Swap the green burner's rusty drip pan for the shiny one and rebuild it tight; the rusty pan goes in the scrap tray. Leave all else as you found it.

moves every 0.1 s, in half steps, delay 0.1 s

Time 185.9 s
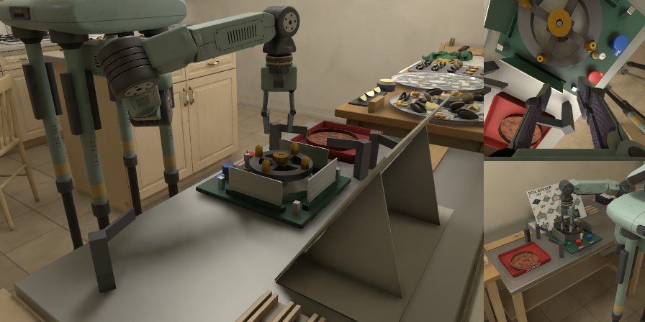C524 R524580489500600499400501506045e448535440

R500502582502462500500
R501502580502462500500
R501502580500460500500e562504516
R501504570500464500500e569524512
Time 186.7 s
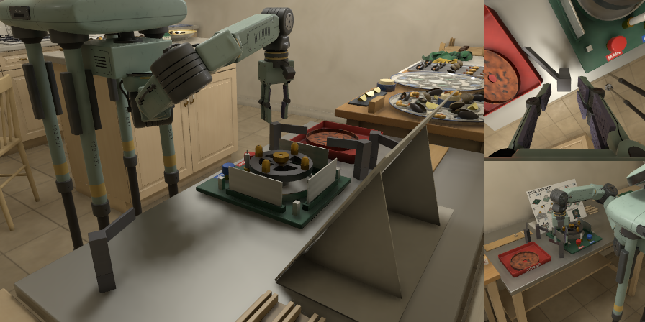C524 R525581517500600500408500460045e472539445

hold
R500500500
R500506500
R502518500
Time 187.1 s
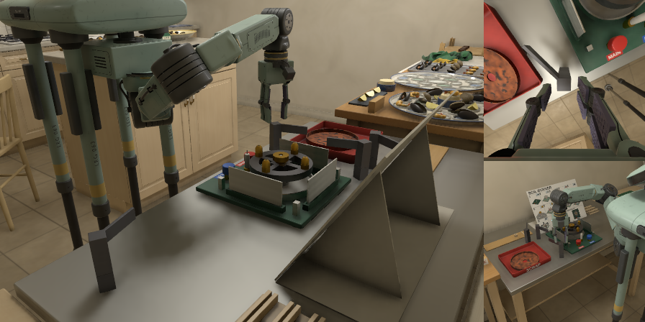C524 R524582517500600500408500460045e473539445

R502530498
R500538498
R500536500
R500526500
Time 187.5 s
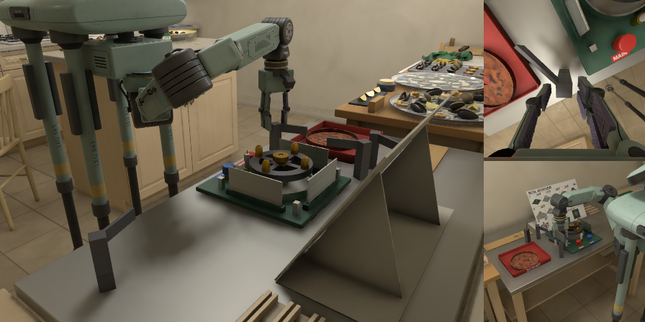C524 R524588517500600500408500460045e473541444

R500514500
hold
hold
R500500500500500500471
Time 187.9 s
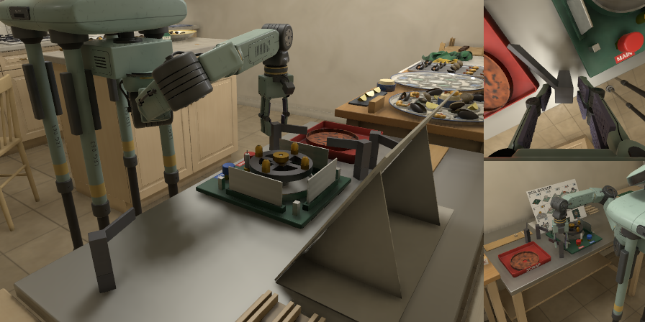C524 R525591517500600500408500460045e473542444

hold
hold
hold
hold
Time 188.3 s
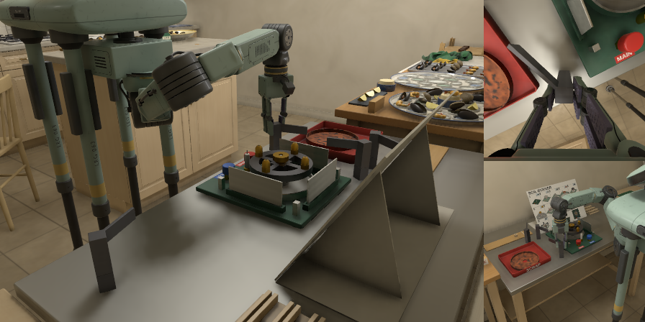C524 R525591517500600500408500460026e473543444

hold
hold
hold
hold
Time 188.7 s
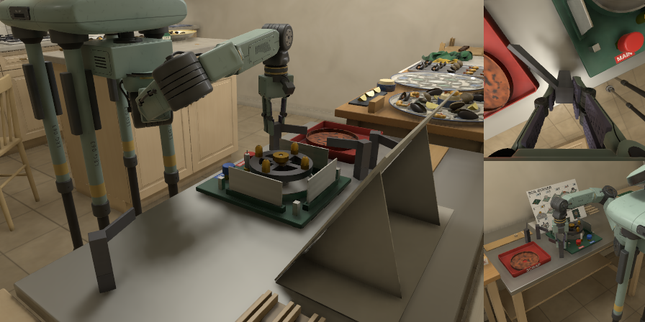C524 R525591517500600500408500460026e473542444

hold
R498476496
R493452487500496500500
R476438460500490500500e462498483
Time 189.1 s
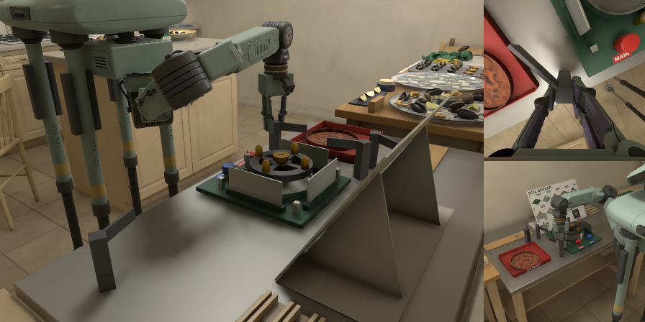C524 R524588516500600500409500459026e472542444

R462436433500484500500e441514469
R452440416500480500500e422518463
R448446412500478500500e405498473
R447450410498478500500e390482482
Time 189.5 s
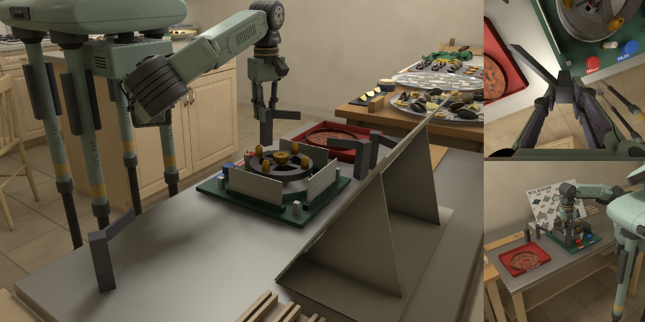C524 R516576502500600500414500449026e461544439

R445452409498478500500e387482490
R447462408500478500500e385484499
R447472407500476500500e384484507
R445494407498476500500e390498508
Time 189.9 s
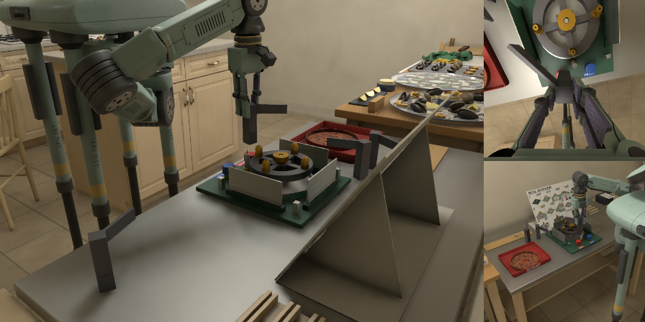C524 R504567482500600501424501435026e437541436

R445514409498478500500e391504514
R447532410498478500500e397512518
R452538418498480500500e410512520
R467538443498486500500e439514514
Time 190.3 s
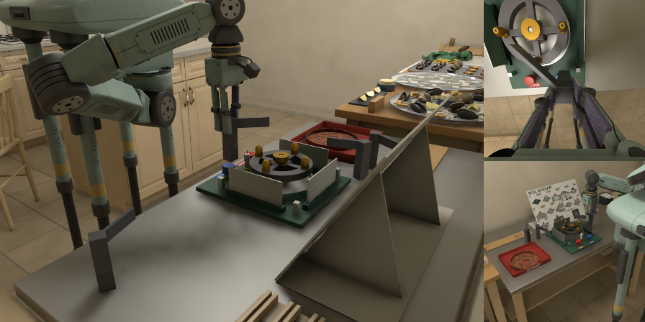C524 R493572462500600500436500423026e413542439

R481532466500492500500e461508512
R493518489500496500500e481500508
Re492496505
hold
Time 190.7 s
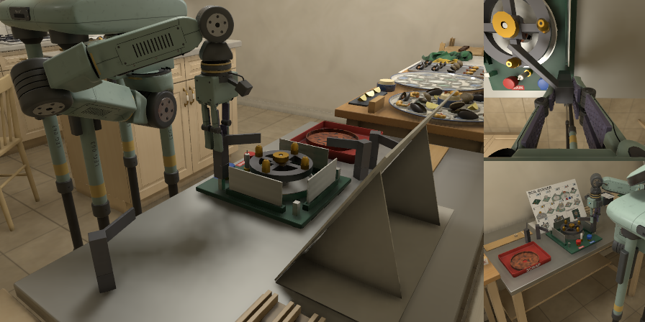C524 R489578456500600500441500420026e404544441

R500496500
hold
R500498500
R498502500
R498506500500500498500
R500506500
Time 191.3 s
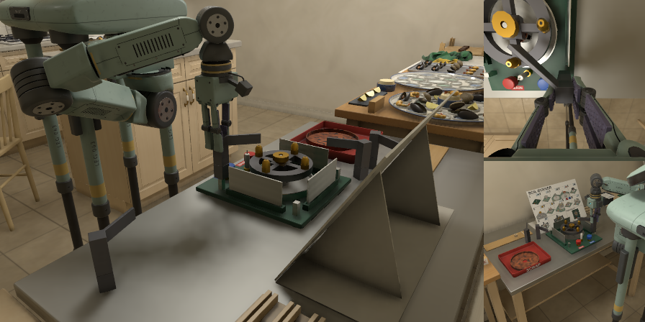C524 R489578456500600500441500420026e404544441

R500506500
R500508500
R500508500
R500506500
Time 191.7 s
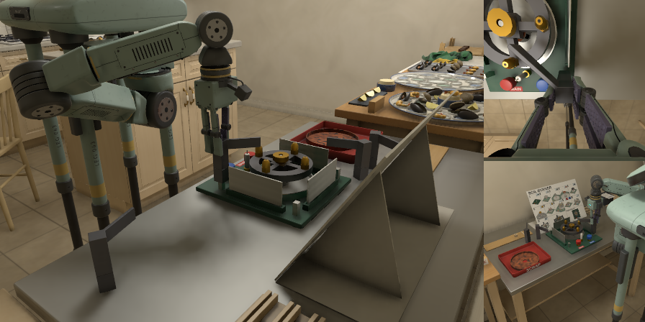C524 R489581456501600500441500420026e403545441

R500506500
R500508500
R500508500
R500506500
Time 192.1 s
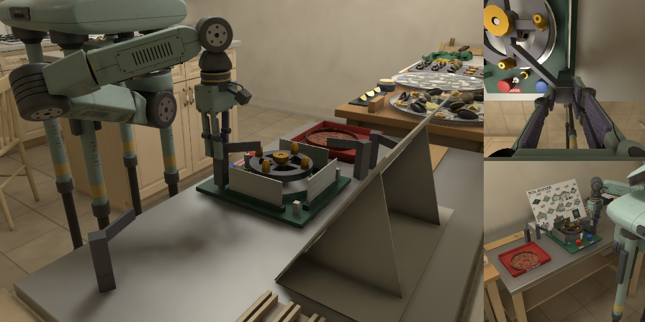C524 R489583456501600500441500420026e402546441

R500506500
R500508500
R500508500
R500506500
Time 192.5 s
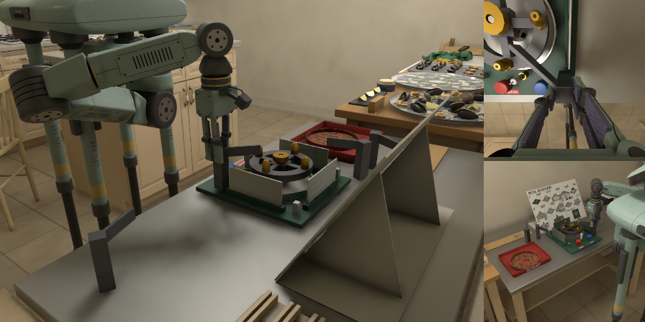C524 R489585456501600500441500420026e402547441

hold
hold
R500496500
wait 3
R500500500500500500512
hold
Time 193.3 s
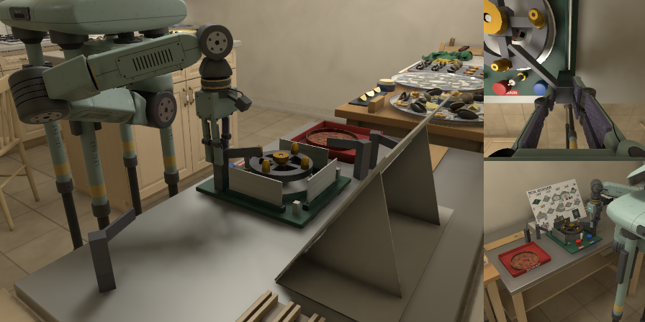C524 R489586456501600500441500420026e402548441

hold
hold
hold
hold
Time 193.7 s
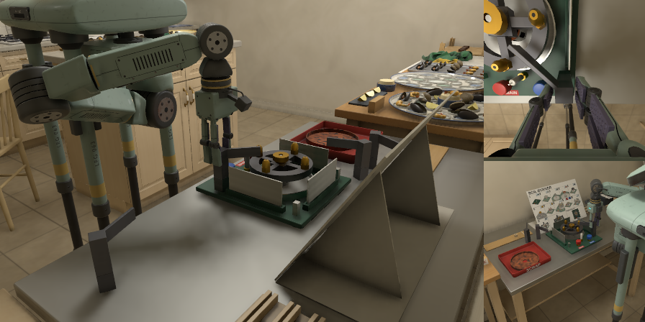C524 R489586456501600500441500420038e402548441

R500492500
R500474500
R500450500
R500422498
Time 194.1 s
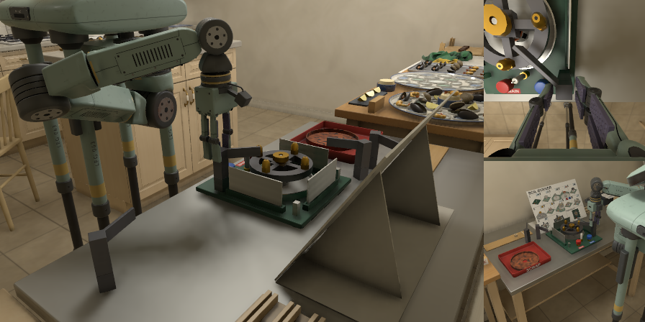C524 R489582456501600500441500420038e402547441

R490418483500492500500
R471448450500480500500e479486516
R454480420500470502506e456496522
R447498408500464502500e450500525
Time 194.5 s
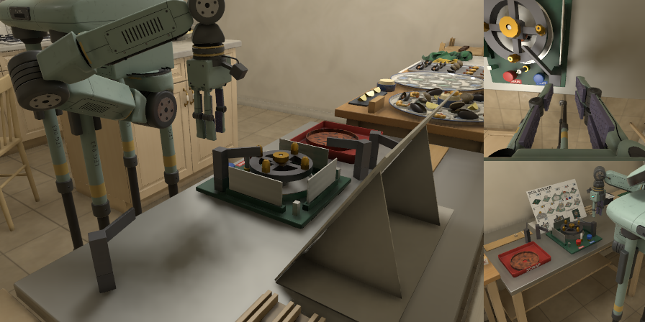C524 R485569449501600500449500414038e402541444

R447504410500464500500e454498526
R447506408500464500500e464506519
R447508407500464500500e469504517
R447510405498462500500e477504512
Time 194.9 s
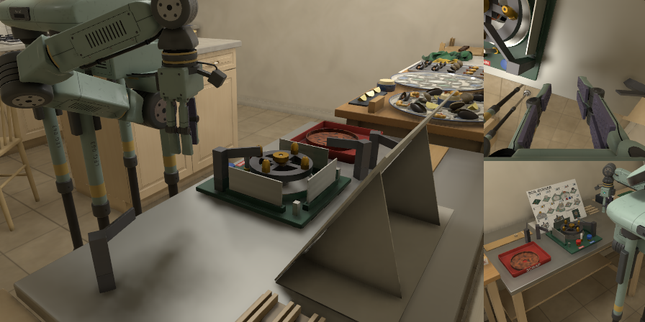C524 R473569429501600501474501404044e392542448

R447508408498464500500e483494514
R445508407498464500500e489502507
R447508407498464500500e498510496
R449508406498462502500e502500500
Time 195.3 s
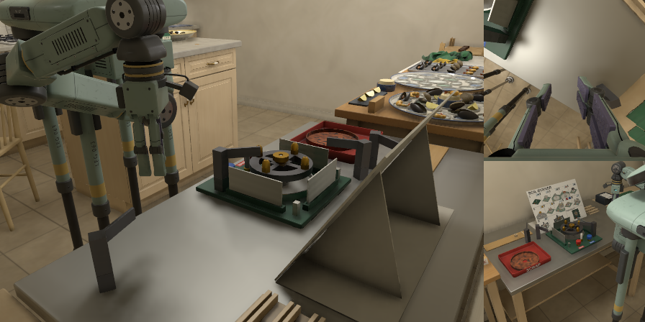C524 R462571409501600501500501400044e388542451

R449508408498464502500e508492499
R447506408498464500500
R450512412498464500500
R454526420496468500500
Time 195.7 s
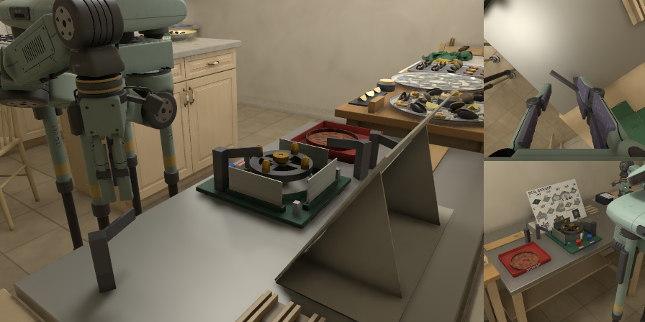C524 R450572390501600501527501404044e390543449

R466538437496476502500
R485544467498488502500e500506498
R497538490e493494507
R500520500e493494507
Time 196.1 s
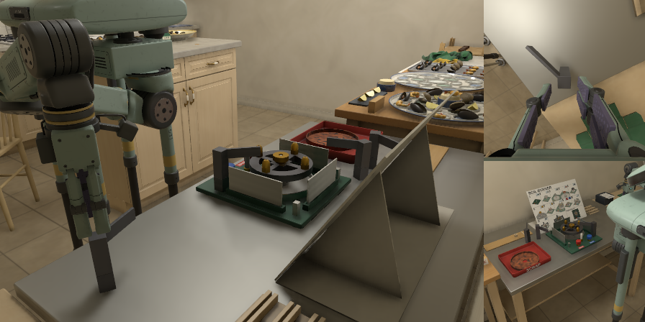C524 R445579379500600501540501408044e392546446

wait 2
R502500500
hold
R500502500
R500520500
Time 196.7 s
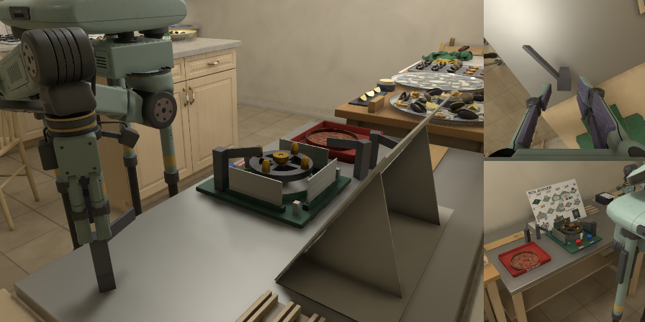C524 R445582379500600500540500409044e391546447

R500540500
R500546500
R500538500
R500522500
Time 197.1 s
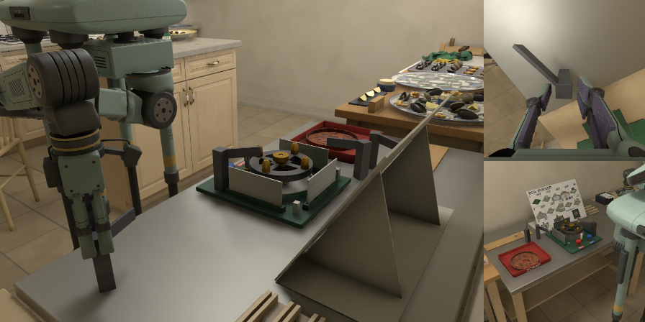C524 R445589379500600500541500409044e389549447

R500508500
hold
R500500500500500500471
hold
hold
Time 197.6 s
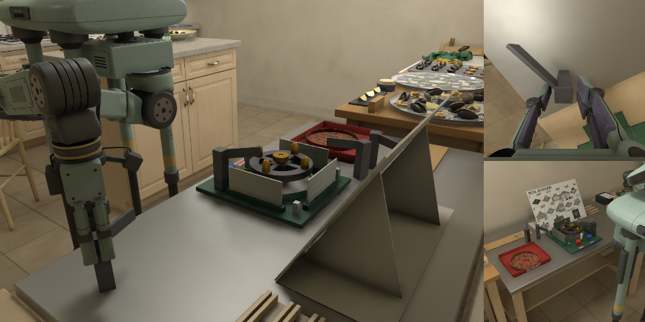C524 R445591379500600500540500409044e389550447

hold
hold
hold
hold
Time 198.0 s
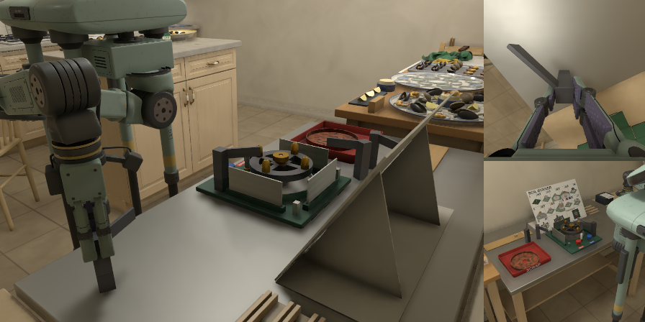C524 R445591379500600500540500409026e389550447

hold
hold
hold
R500474500
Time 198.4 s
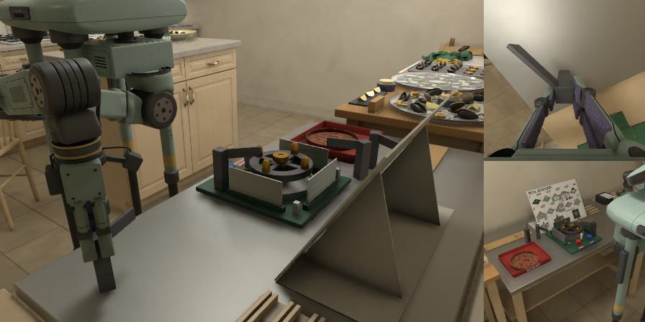C524 R445591379500600500540500409026e389550447

R504448502
R525424514500496500500
R549418528500492500500
R576440543500486500500
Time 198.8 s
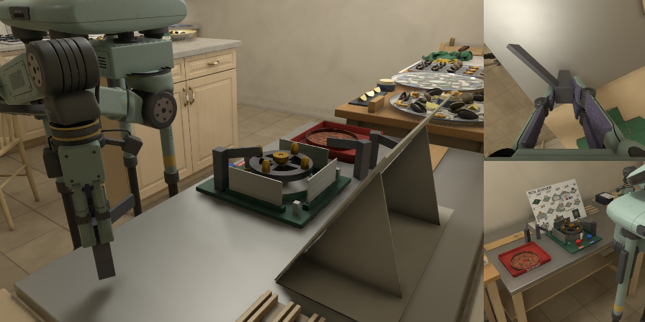C524 R446583380500600500541500409026e391546447

R591474552500484500500
R597496553500482500500
R598498555500482498500
R602496557500482498500
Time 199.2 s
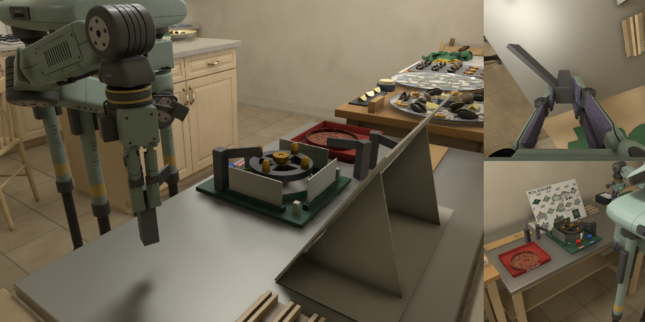C524 R465575390499600500551500414026e399541445

R598496555500484500500
R600496557502482500500
R600496557502482500500
R600496555500482498500
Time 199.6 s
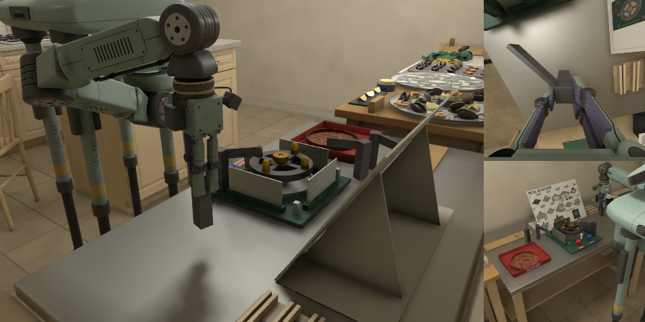C524 R486575402499600500562500422026e409540441

R600496555500482498500
R598496555500482500500
R598496555500482500500
R598498555500484500500
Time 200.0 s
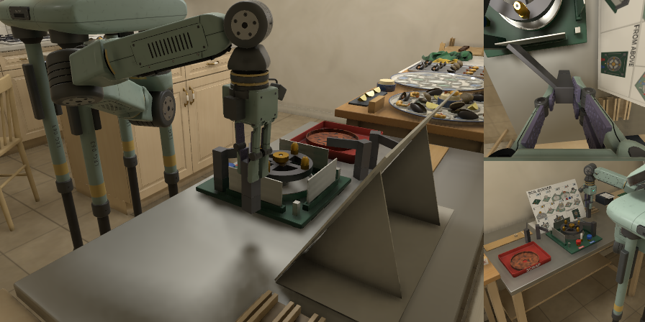C524 R505575413500600500571500430026e425539438

R593498552500484498500
R568506538500488498500
R538514523
R513512507502498500500
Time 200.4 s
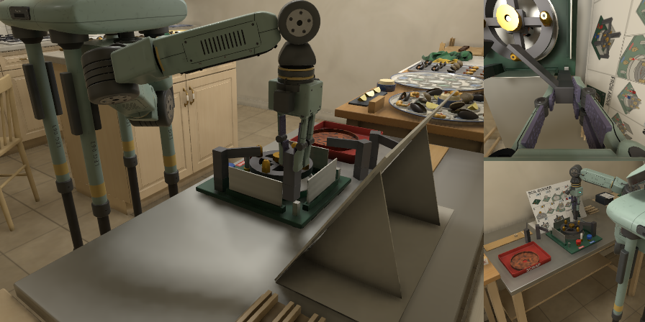C524 R527576425499600499580500440026e441538437

hold
hold
hold
hold
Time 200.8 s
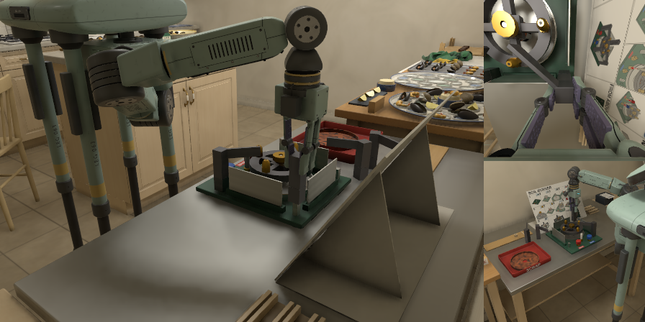C524 R529578426499600500580501440026e442539437

hold
R500500500
R500502500500500498500
R500504500
R498506500
R498506502
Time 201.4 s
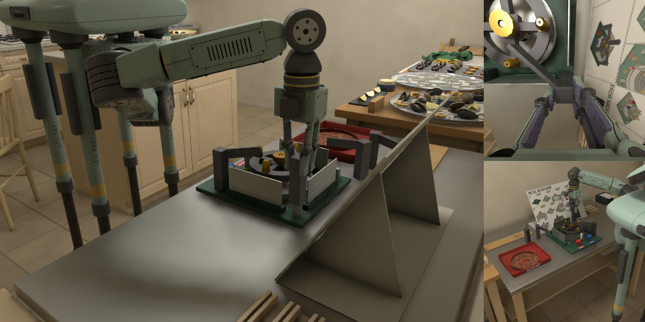C524 R529579426500600500580500440026e442540437

R500506502
R500506500
R500508500
R500508500
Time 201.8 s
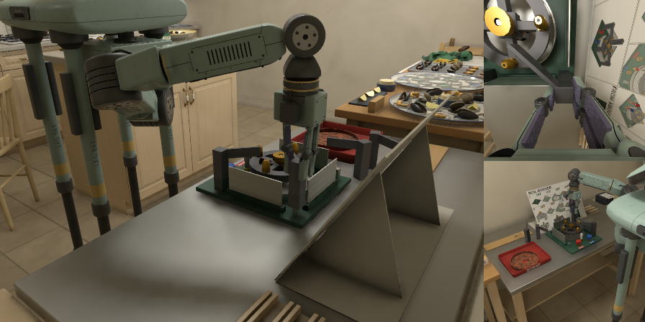C524 R529581426500600500580500440026e441541436

R500508500
R498506500
R498506500
R500506500
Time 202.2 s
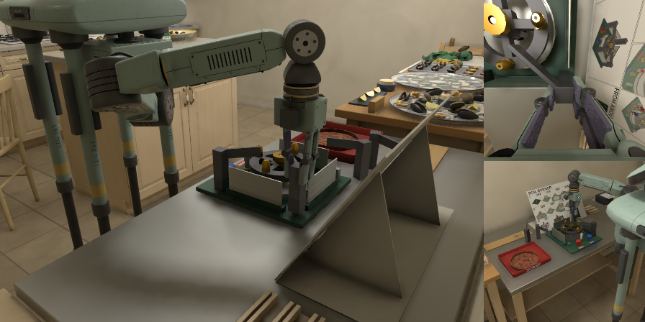C524 R529584426500600500580500440026e441542436

R500508500
R500508500
R500506500
hold
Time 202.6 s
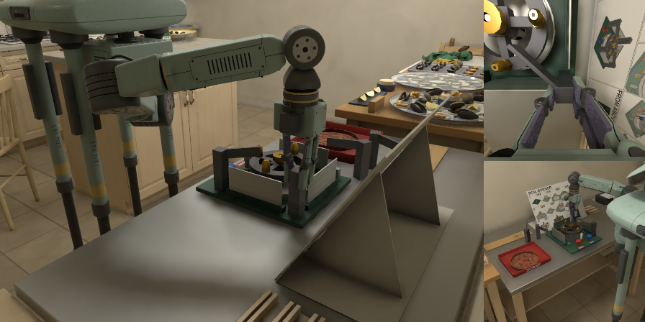C524 R529586426500600500580500440026e441543435

hold
R500496500
hold
hold
hold
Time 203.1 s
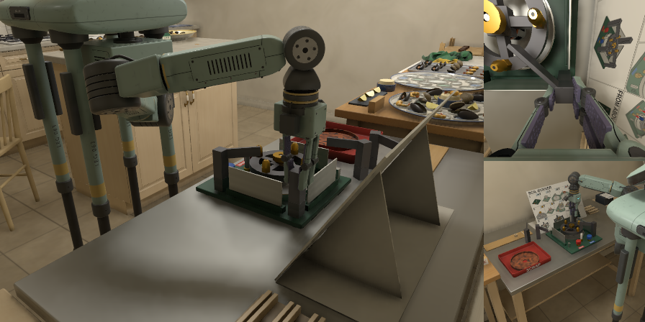C524 R529586426500600500580500440026e441543435

R500500500500500500512
hold
hold
hold
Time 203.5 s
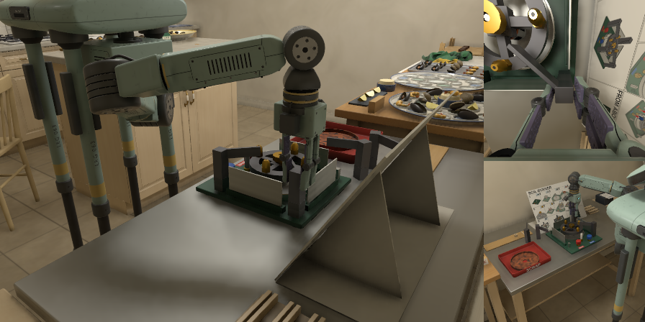C524 R529586426500600500580500440037e441543435

R500492500
R500472500
R500446502
R502420504500498500500
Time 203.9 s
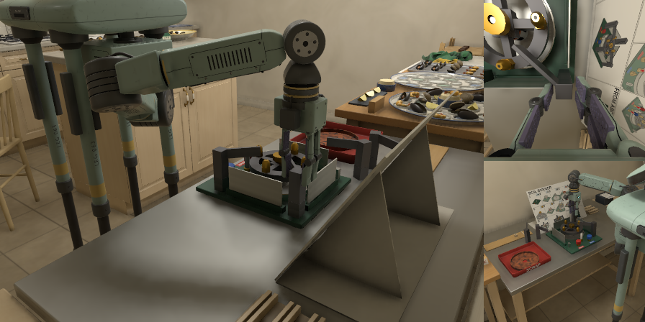C524 R529582425500600500580500440038e441542436

R514418517500490500500
R536450539500478500500
R554480557500466500506
R560498563500462502500
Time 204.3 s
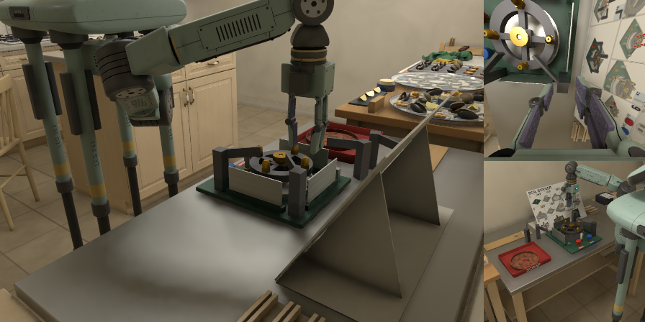C524 R534568431501600500586500449038e447536439

R560500565500462502500
R560500565500464500500
R560500563500464498500
R560500563500462498500
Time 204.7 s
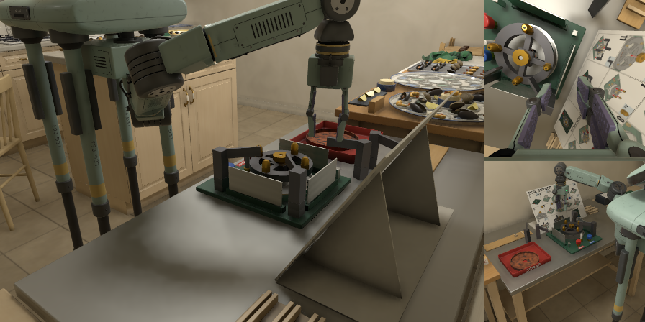C524 R547568445500600500597500475044e460536442

R560502565500462500500
R560502565500462500500
R558500563500464500500
R560500565500462498500
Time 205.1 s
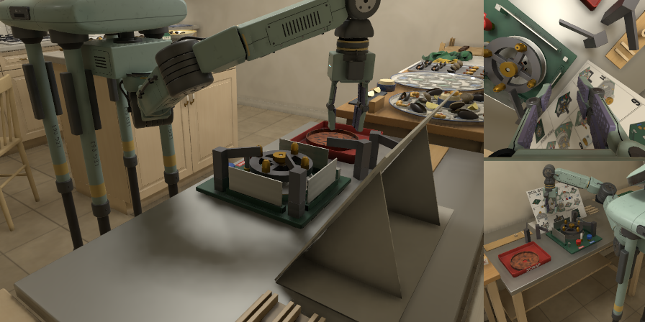C524 R560568459500600500600500504044e474537447

R560500565500462498500
R560500563500462500500
R554512557500466500500
R540542542500476498500
